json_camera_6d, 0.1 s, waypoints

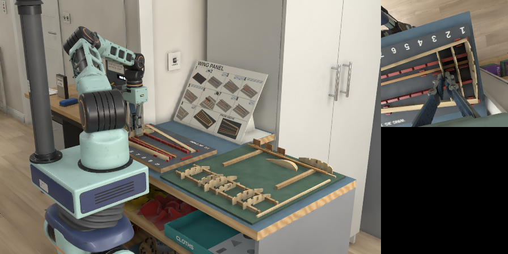R -219 10 1966, 1 95 33, -66 -24 71, 7. Base. Camera 701, -1 -95 -33
{"arm": {"position": [-0.219, 0.010, 1.966], "rotation": [-0.754, 0.219, -0.620, -0.657, -0.242, 0.714], "gripper": 0.007}, "base": [0.000, 0.000, 0.000]}

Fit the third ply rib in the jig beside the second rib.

{"arm": {"position": [-0.219, 0.010, 1.966], "rotation": [-0.750, 0.218, -0.625, -0.662, -0.244, 0.709], "gripper": 0.012}, "base": [-0.001, 0.000, 0.000]}
